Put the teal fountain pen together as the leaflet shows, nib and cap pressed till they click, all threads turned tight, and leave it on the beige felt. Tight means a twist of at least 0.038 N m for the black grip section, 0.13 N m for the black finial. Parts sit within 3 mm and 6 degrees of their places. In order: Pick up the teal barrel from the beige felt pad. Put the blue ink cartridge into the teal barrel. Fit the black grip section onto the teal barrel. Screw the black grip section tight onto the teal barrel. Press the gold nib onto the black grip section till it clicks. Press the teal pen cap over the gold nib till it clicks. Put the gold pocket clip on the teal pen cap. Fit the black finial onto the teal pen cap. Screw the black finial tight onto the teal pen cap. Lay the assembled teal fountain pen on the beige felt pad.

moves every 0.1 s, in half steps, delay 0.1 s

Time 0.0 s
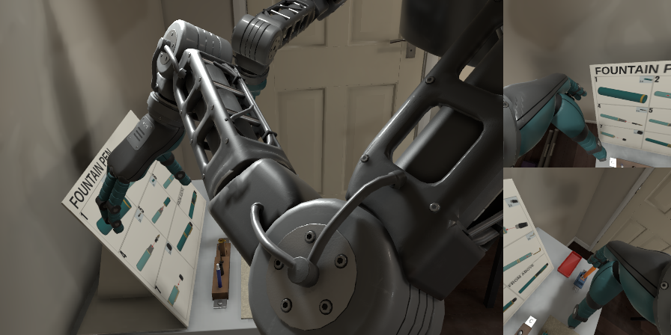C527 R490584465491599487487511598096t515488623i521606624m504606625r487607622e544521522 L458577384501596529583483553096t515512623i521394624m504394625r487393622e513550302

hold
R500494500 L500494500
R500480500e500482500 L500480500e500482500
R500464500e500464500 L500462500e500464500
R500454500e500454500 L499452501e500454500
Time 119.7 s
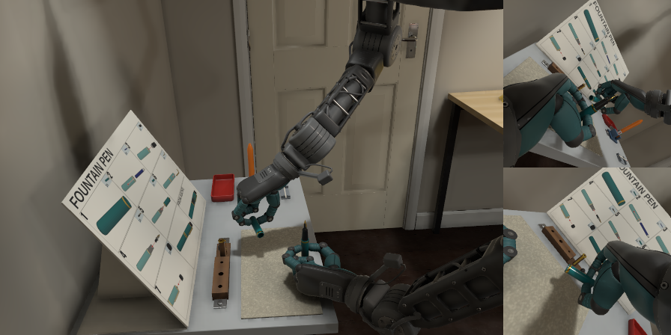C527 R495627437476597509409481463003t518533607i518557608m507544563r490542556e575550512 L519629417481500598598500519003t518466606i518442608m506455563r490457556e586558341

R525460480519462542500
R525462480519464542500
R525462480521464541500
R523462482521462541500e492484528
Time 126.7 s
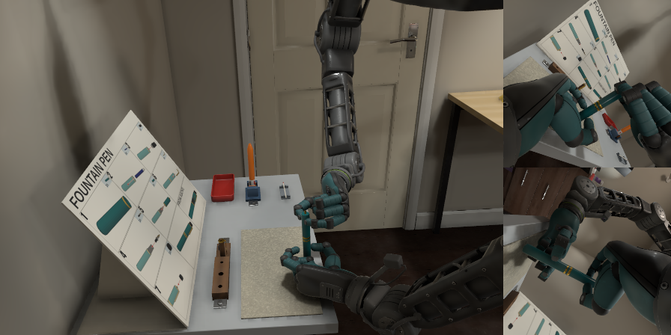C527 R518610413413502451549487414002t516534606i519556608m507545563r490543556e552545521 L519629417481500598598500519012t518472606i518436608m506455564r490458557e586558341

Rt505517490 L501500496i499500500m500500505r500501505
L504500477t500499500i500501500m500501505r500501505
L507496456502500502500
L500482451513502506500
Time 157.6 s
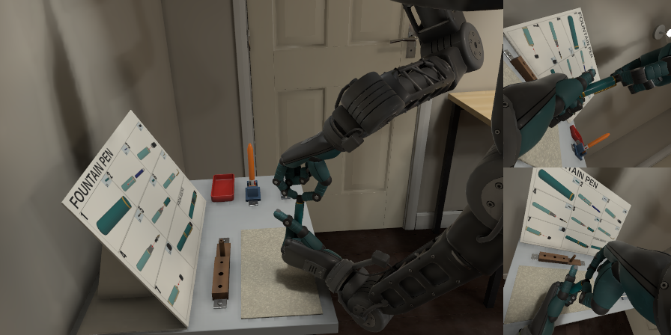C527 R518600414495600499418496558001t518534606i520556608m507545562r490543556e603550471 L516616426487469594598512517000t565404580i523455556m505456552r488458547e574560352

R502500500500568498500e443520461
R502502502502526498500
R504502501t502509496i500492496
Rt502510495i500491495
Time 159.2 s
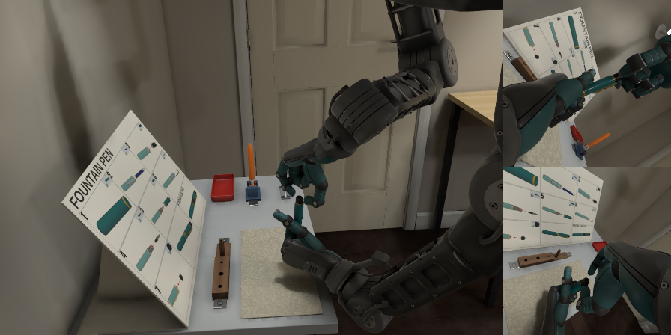C527 R518600414495600500431497572014t517526606i518567608m507543573r490540565e590556468 L516616425487470594598512517000t565404579i523454556m505456552r488458547e574560352

R498500502507382503500
R496500501507380503500
R496498499507380503500e415474641
R496498499507378503500
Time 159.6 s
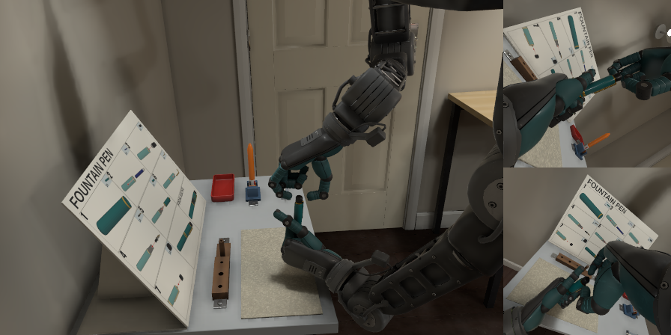C527 R517600414493600501400493507014t517527606i518567608m507543574r490540566e581555497 L516616425487470594598512517000t565404579i523454556m505456552r488458547e574560352

R496500499507378503500
R497498496506382501500e373442593
R497498496506384501500
R495498497506388501500
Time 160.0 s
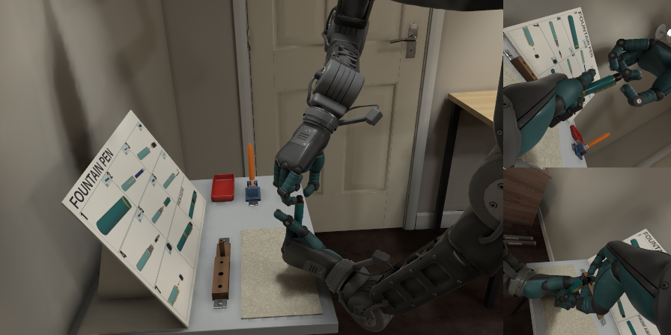C527 R517600414490600499438493421014t517527606i518567608m507543575r490540566e558546521 L516616426487470594598511517000t565404579i523454556m505456552r488458547e574560352

R496500499504394501500
R497498496504398499500
R497498496506400499500
R497498496506400501500
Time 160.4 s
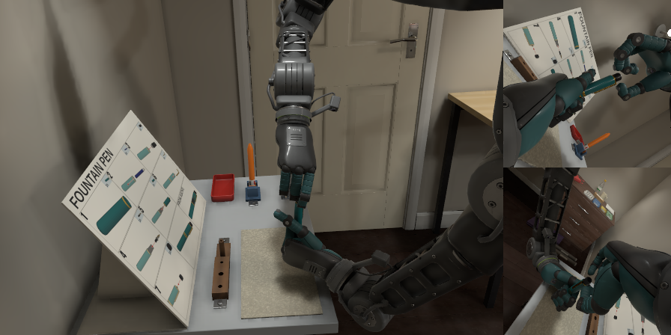C527 R517600413490599496510497401014t517527606i518567608m507543575r490540566e530533527 L516616426487470594598512517000t565404579i523454556m505456552r488458547e574560352

R499500496506398501500
R501500496508396501500
R501498494508390501500
R503498495508382501500
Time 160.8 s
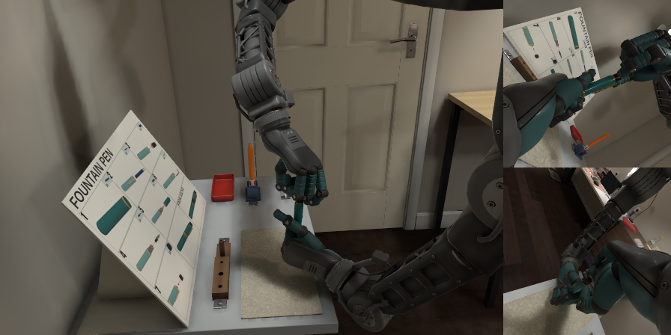C527 R517600413491599494574503433014t517527606i518567608m507543575r490540566e506522516 L516616426487470594598512517000t565404579i523454556m505456552r488458547e574560352

R503498495508378501500
R504498497508380501500
R502498498508414501500
R502498498504460499500
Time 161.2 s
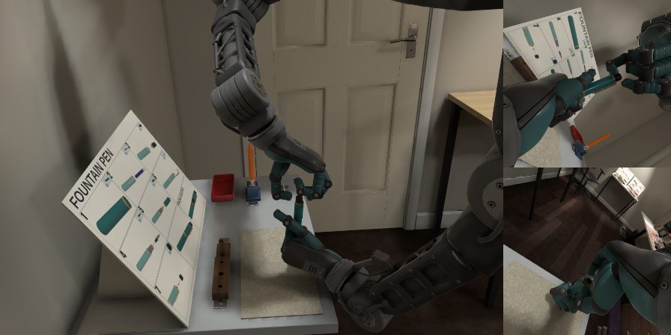C527 R518600413495600493599505510014t517527606i518567608m507543575r490540566e494520495 L516616425487470594598512517000t565404579i523454556m505456552r488458547e574560352

R500500500502488500500
R500500500
hold
R500502498
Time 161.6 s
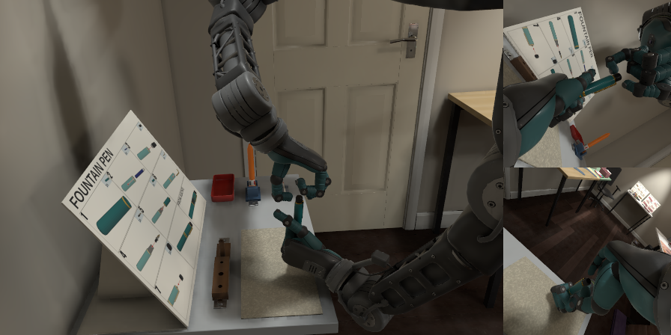C527 R518600413496600494598505520014t517527606i518567608m507543575r490540566e492519490 L516616425487470594598512517000t565404579i523454556m505456552r488458547e574560352

R502504498t500502500i500497500
R502504498t500505500i500495500
Ri500495500
Ri501495500
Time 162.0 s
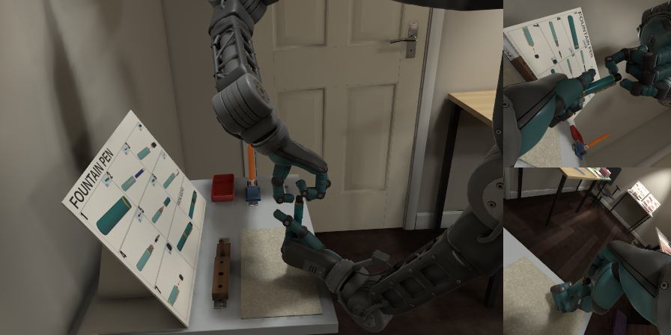C527 R518601412496600494598505519010t517528606i518565608m507543575r490540566e492520489 L516616425487470594598512517000t565404579i523454556m505456552r488458547e574560352

Rt500502500i501495500
Rt500502500i501495500
Rt500502500i500495500
Ri500499500
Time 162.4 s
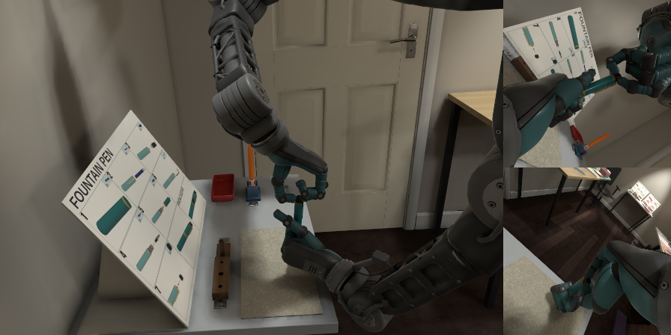C527 R518601412496600494598505519003t517533607i519558609m507543575r490540566e492520489 L516616425487470594598512517000t565404579i523454556m505456552r488458547e574560352

Rt500502499i500497498m500500499
Rt501506496i501493495m500500497r500500497
R500500500500502500500t501510494i502490493
R498500500498536500500t501509495i502490494m500500497r500500497
R498500500494582499500t501510496i502489495m500500497r500500497
R497502505491610497500m500500497e543510606
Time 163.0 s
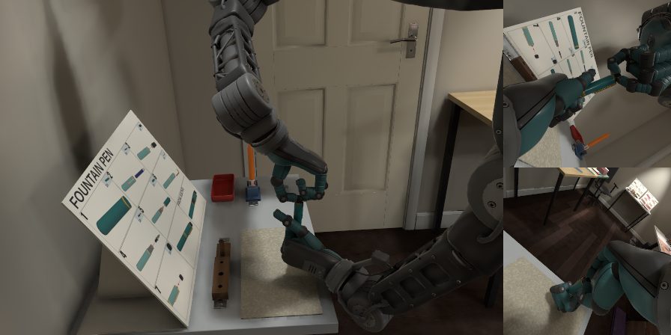C527 R518601412495600494599505510001t517534605i518557607m507543571r490540563e493520491 L516616425487470594598512517000t565404579i523454556m505456552r488458547e574560352

R497502505491618497500i502489494m500500497r500500497
R498500502491614497500m500500497r500501497
R498500502491608497500
R499502504491602497500m500500497r500501498
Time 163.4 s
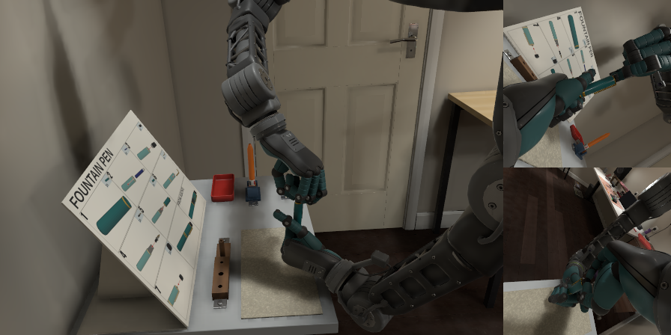C527 R517601412492600494576503435001t517534606i518557608m507543567r490541559e504522512 L516616426487470594598512517000t565404579i523454556m505456552r488458547e574561352

R501502504492598499500
R503502504494598499500m500501497r500501498
R503502504494598499500
R503502504492600499500
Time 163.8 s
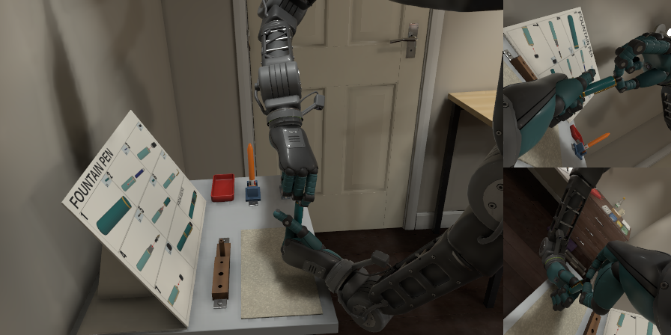C527 R517601413490599496524498403001t517534606i518557608m507544565r490542557e522530525 L516616426487470594598512517000t565404579i523454556m505456552r488458547e574561352

R503502504492604499500
R503502504494610499500
R503502504494614501500
R505502503494620501500e637560417
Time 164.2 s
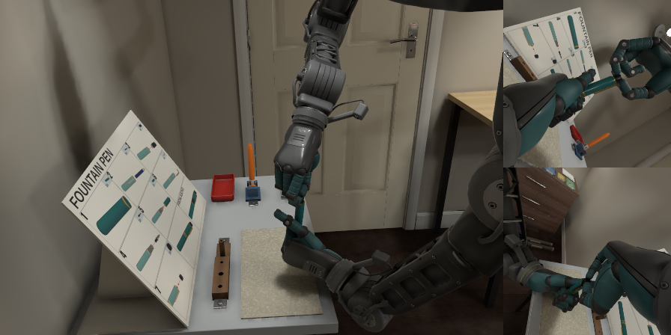C527 R517601413491600498453494412001t517534606i518557608m507544563r490542556e550543524 L516616426487470594598512517000t565404580i523455556m505456552r488458547e574561352

R505502503494622499500
R504502501494622499500
R506502499494622499500e593534361
R508502499494622499500
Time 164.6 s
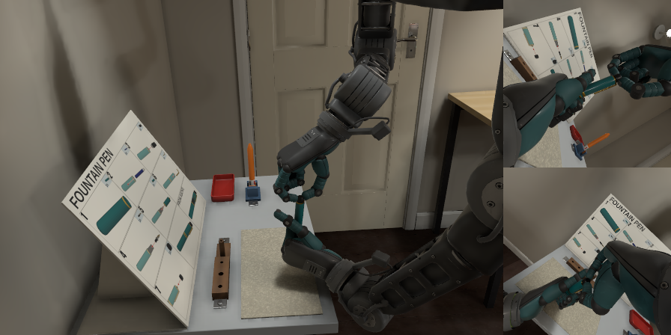C527 R517601414492600501403493477001t517534606i519557608m507544563r490542556e575554504 L516616426487469594598512517000t565404579i523455556m505456552r488458547e574560352

R506502499494622499500
R506502499494622499500e540498348
R506502497495604497500t501506497i501493496e509496379
R504500497500558498500t500501500i500499500
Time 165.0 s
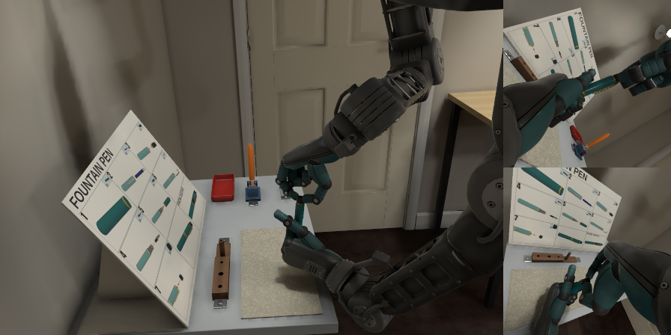C527 R518601414495600501420495560001t517534606i519557608m507544563r490542556e588556474 L516616425487469594598512517000t565404579i523455556m505456552r488458547e574560352

Rt500498500i500502500
R502502502502502500500t500496501i500504500
Rt500492500i499509500m500500502r500499502
Ri499510499m500499506r500499505
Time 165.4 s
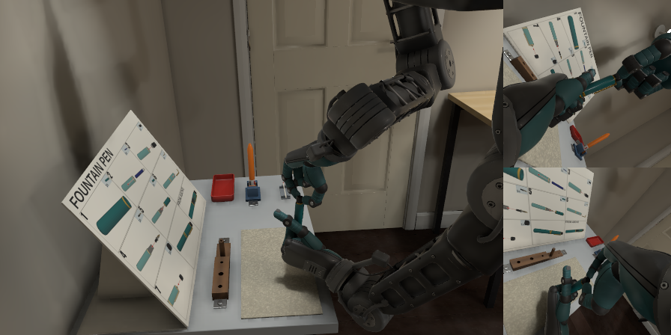C527 R518601414496600502446496584004t517532606i518559608m507544563r490542556e588556465 L516616426487469594598512517000t565404579i523455556m505456552r488458547e574560352

Rt500497500i499506500m500498507r500499505
Ri500502500m500499507r500499506
R498498500500482500500m499500505r500499505
R496498501502438502500i500499500
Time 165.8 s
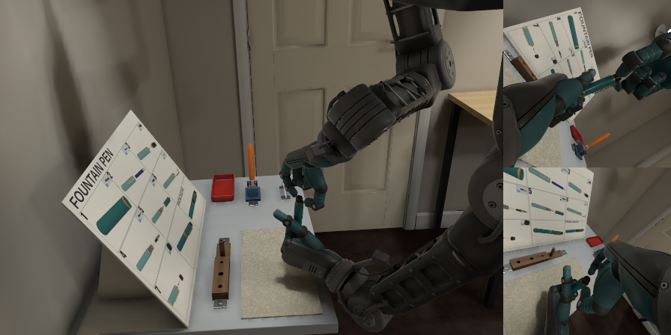C527 R518601414496600502446496584014t517527607i517568608m507543570r490541562e588556465 L516616426487470594598512517000t565404579i523454556m505456552r488458547e574560352

R497500505506400501500m500501502r500500502e471510624
R499502504509384503500
R496500503509380503500e439488650
R496498499506378501500
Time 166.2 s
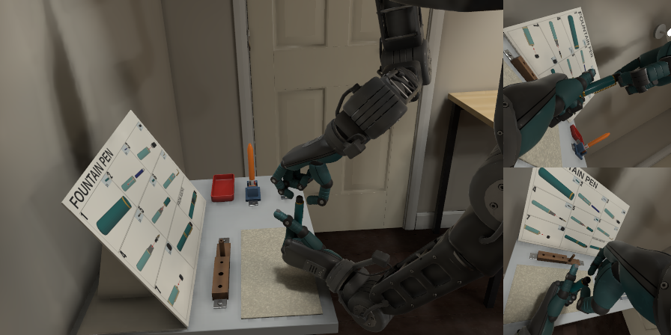C527 R518601414494600502413494549014t517527607i517567608m506543574r490540565e583557486 L516616426487470594598512517000t565404579i523454556m505456552r488458547e574561352

R496498501506378501500
R498500498506380501500e396454622
R498500498506380501500
R495498497506382501500
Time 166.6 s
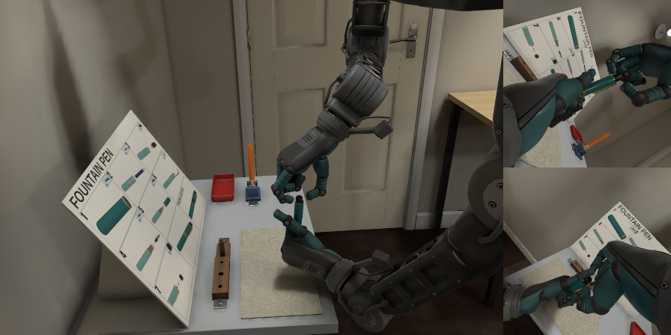C527 R517601414491600502407492464014t517527607i517567608m507544574r490540566e565551514 L516616426487470594598512517000t565404579i523454556m505456552r488458547e574560352

R498498498506386501500e365432558
R497498496504394501500
R496498499504400499500
R497498496506404499500
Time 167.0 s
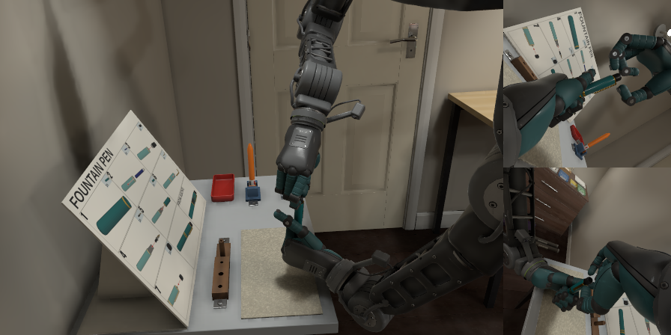C527 R517601413488599498472495404014t517527607i517567608m507544574r490540566e539538526 L516616426487470594598512517000t565404579i523454556m505456552r488458547e574560352

R497498496506404499500
R499500496506402499500
R498500498506402501500
R500498498506400501500e416464428
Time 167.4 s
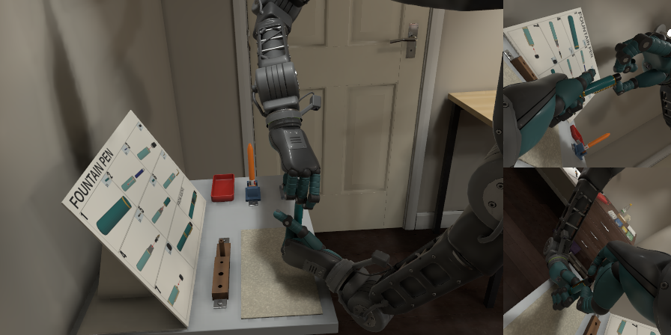C527 R517601413490599495540500408014t517527607i517567608m507544574r490540566e512524521 L516616426487470594598512517000t565404579i523454556m505456552r488458547e574560352

R501498496508392499500
R505498495510384498500
R503498495508380501500
R504498497508382501500
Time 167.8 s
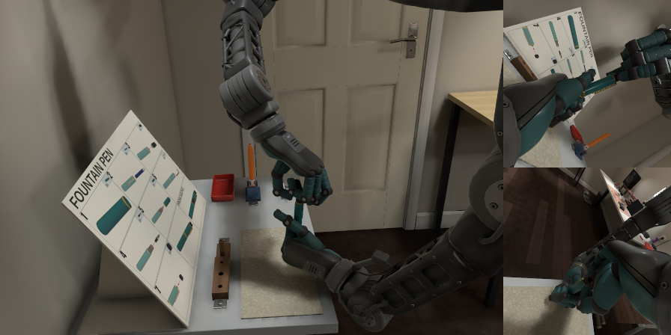C527 R517601412493600494592504462014t517527607i517567608m507544574r490540566e497519504 L516616426487470594598512517000t565404579i523454556m505456552r488458547e574561352

R502498500508418501500
R500498498504464501500
hold
hold
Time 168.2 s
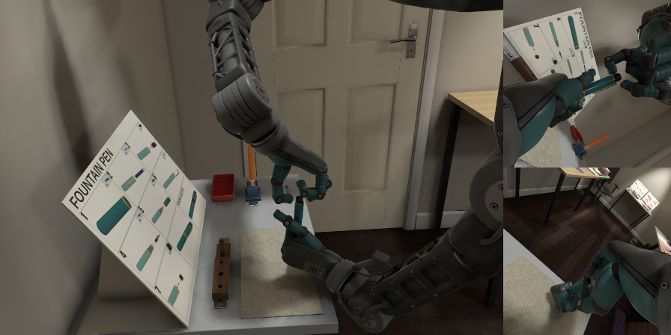C527 R518601412496600494598505519014t517527607i517567608m507544574r490540566e491518489 L516616425487470594598512517000t565404579i523454556m505456552r488458547e574561352

hold
R500500500t500505500i500495500e497494496
hold
Ri501495500
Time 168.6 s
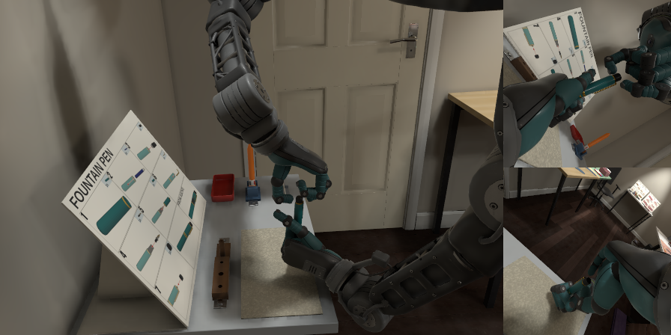C527 R518601412496600494598505519012t517528607i517566608m507544574r490540566e491517488 L516616425487470594598512517000t565404579i523454556m505456552r488458547e574560352

Ri501495500
Rt501501500i501495500
Rt500502500i500495500
Rt500503500i500494500
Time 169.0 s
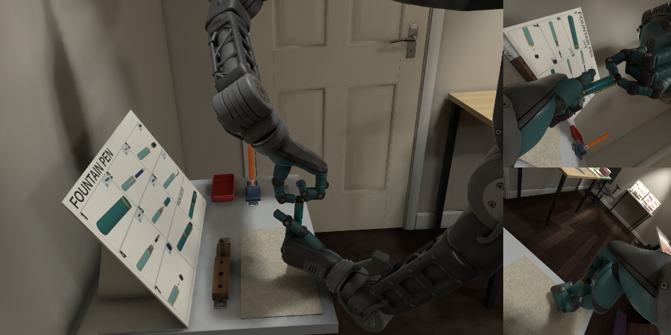C527 R518601412496600494598505519004t517532607i519559608m507544574r490540566e491517488 L516616425487470594598512517000t565404579i523454556m505456552r488458547e574560352

Rt500500499i500499499
Rt501503498i501496497m500500499r500500499
R500500500t501508495i502492494m500500497r500500497
R500500500500508500500t501511495i502490494
R500500500496548499500m500500497r500500497
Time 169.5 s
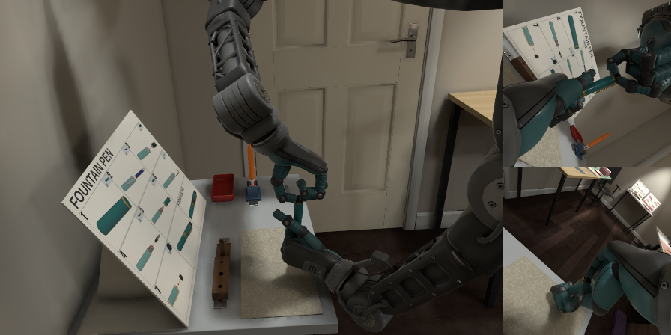C527 R518601412496600494598505519002t518533606i519557608m507544573r490540564e491517488 L516616426487470594598512517000t565404579i523454556m505456552r488458547e574560352

R498500500494592499500t501510495i502489494m500500497r500500497
R497500505491614497500m500500497e544508610
R499500504489618498500m500500497r500500497
R498500502490612500500m500500497
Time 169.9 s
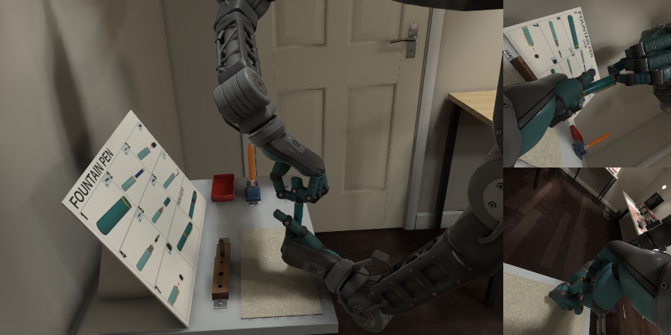C527 R517601412493600494597505476001t517534606i519556608m507544569r490540561e496519503 L516616426487470595598512517000t565404579i523454556m505456552r488458547e574560352

R500500502492602499500t502510495m500500497r500501497
R500500502491598497500
R500500502491596497500m500500497
R503500504492596499500m500501498r500501499
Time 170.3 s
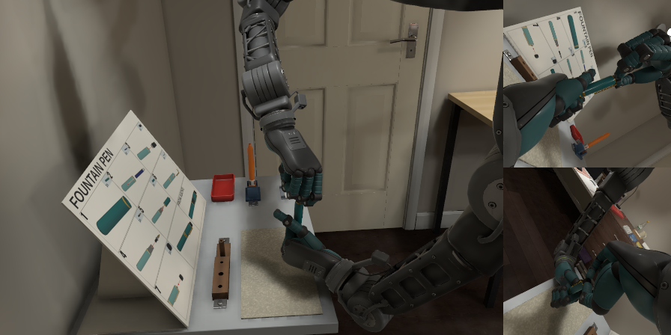C527 R517601413490599495552501415001t517534606i519557608m507544566r490541558e510523520 L516616426487470595598512517000t565404579i523454556m505456552r488458547e574560352

R501502504492596501500
R501502504492598501500
R501500504492602501500m500500499r499501499
R503500504492608501500
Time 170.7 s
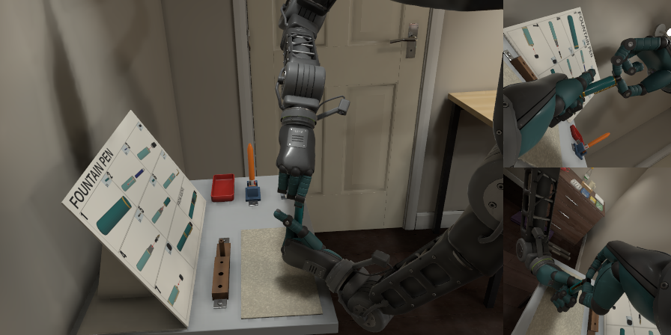C527 R517601413489599498478495403001t517534606i519557608m507545563r490542556e534536526 L516616426487470594598512517000t565404579i523455556m505456552r488458547e574560352

R502502502492614499500e635568442
R504502501492620499500
R502500502494622501500e615558394
R505500503494622501500
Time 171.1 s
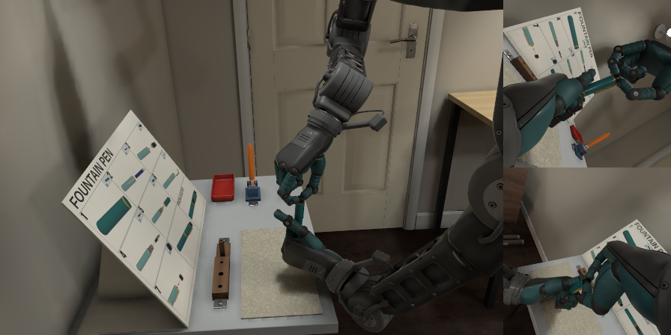C527 R517601414490600500415492449001t517534606i519557608m507545562r489543556e562550516 L516616426487470594598512517000t565404579i523455556m505456552r488458547e574560352

R504500501494622501500e588536364
R506502501494622499500
R506500499494622499500
R504500499494622499500e541500352
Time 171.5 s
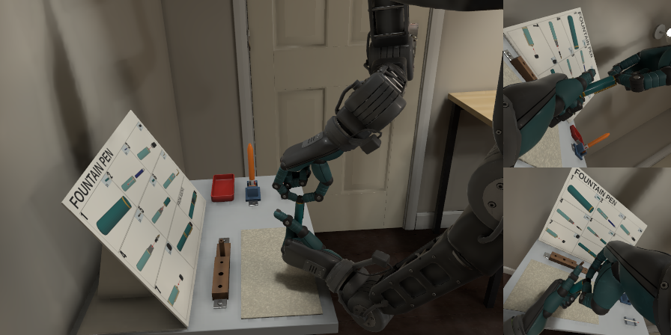C527 R517601414493600503406493533001t517534606i519557608m507545562r489543556e580557489 L516616426487470594598512517000t565404579i523455556m505456552r488458547e574560352

R504500499496600499500t501506498i501494497e510498387
R504500499498554498500t500501500i500499500
Rt500498500i500502500
Rt500495501i500504500
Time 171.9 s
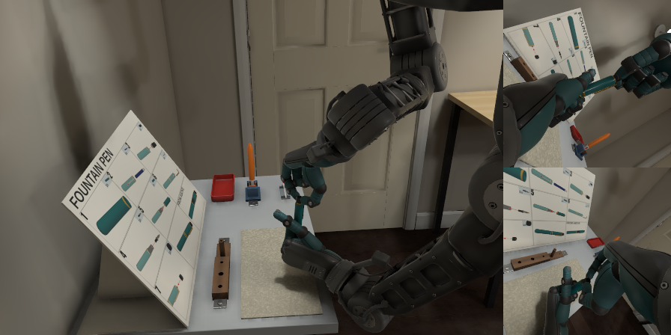C527 R518601414496600502445496583002t518534606i518557608m507545562r489543556e585557467 L516616425487470594598512517000t565404579i523455556m505456552r488458547e574560352

Rt499491501i499510499m500499502r500499502
Rm500499506r500499505
Rt500498499
Rm500500506r501499505
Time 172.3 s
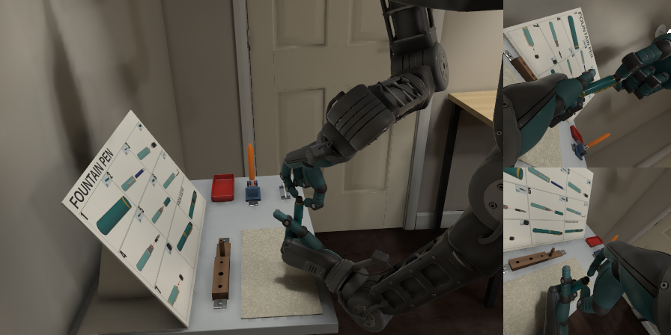C527 R518601414496600502447496585014t517526607i518566608m507544565r489542558e585557467 L516616425487470594598512517000t565404579i523454556m505456552r488458547e574560352

R498500498502478502500m499500506r501499505
R496500501504434501500i500499500r500499505e480508580
R496500503506396501500m500500503r500499503
R497500505509382503500
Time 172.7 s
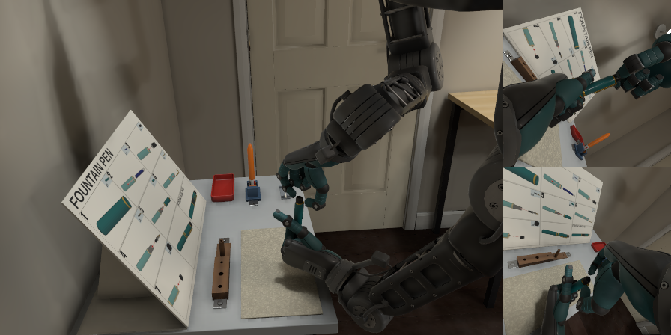C527 R518601413495600503437495578014t517527606i517568608m506543572r490541564e584558473 L516616425487470594598512517000t565404579i523454556m505456552r488458547e574560352

R498498500509380503500m500500501e438484646
R498498498508380501500
R496500501508380501500e408458632
R496500499506380501500
